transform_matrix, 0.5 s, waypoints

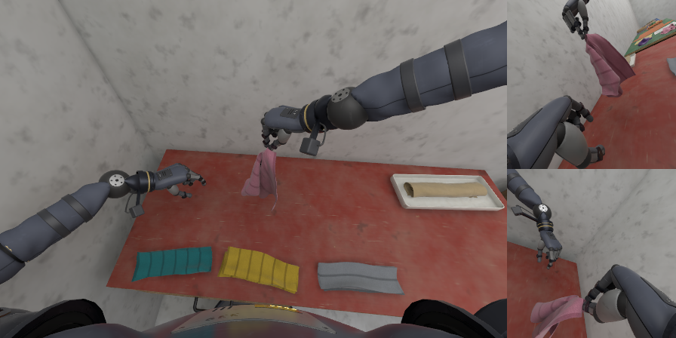R 490 -41 1196, 13 18 -97, 54 81 22, 0, tips 15 38 125, 17 51 126, 6 45 63, -10 43 56, -22 42 51. L 461 190 1011, 12 -40 -91, -51 76 -40, 29, tips 15 -17 124, 15 -77 125, 7 -44 74, -10 -40 66, -21 -39 59. Base. Head 0 54. Camera 123 0 1595, 58 0 -81, 0 -100 0
right matrix: -0.834 0.536 0.129 0.490 0.551 0.815 0.181 -0.041 -0.009 0.222 -0.975 1.196; gripper: 0.000; thumb: 0.015 0.038 0.125; index: 0.017 0.051 0.126; middle: 0.006 0.045 0.063; ring: -0.010 0.043 0.056; little: -0.022 0.042 0.051
left matrix: -0.854 -0.507 0.118 0.461 -0.509 0.764 -0.397 0.190 0.111 -0.399 -0.910 1.011; gripper: 0.029; thumb: 0.015 -0.017 0.124; index: 0.015 -0.077 0.125; middle: 0.007 -0.044 0.074; ring: -0.010 -0.040 0.066; little: -0.021 -0.039 0.059
base: 0.000 0.000 0.000
head: 0.001 0.948

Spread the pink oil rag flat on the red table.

right matrix: -0.668 0.721 0.186 0.492 0.744 0.649 0.159 -0.056 -0.006 0.244 -0.970 1.195; thumb: 0.020 0.072 0.108; index: 0.024 0.017 0.107; ring: -0.011 0.044 0.055; little: -0.021 0.041 0.052
left matrix: -0.758 -0.651 0.053 0.465 -0.607 0.673 -0.422 0.170 0.239 -0.352 -0.905 1.012; thumb: 0.015 -0.016 0.124
head: -0.001 0.948
